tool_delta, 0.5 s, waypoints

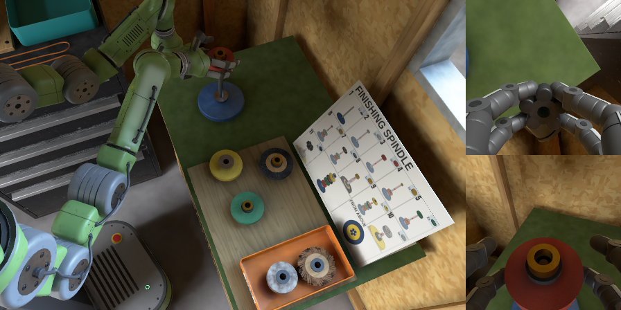R -20 840 727, 63 50 59, 69 0 -73, 93, tips 18 -54 147, 18 55 146, -18 45 147, -18 -44 147. L -187 999 823, 0 100 0, -95 0 32, 10, tips 18 13 146, 18 -13 146, -18 -22 147, -18 23 146. Base. Camera 1073, 2 90 44, 100 -2 0

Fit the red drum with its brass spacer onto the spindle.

R423500544500500500499t500500500i500500500m500483499r500517498 L500500500500500500490t500489495i501513494m501530486r501474490 B500500500
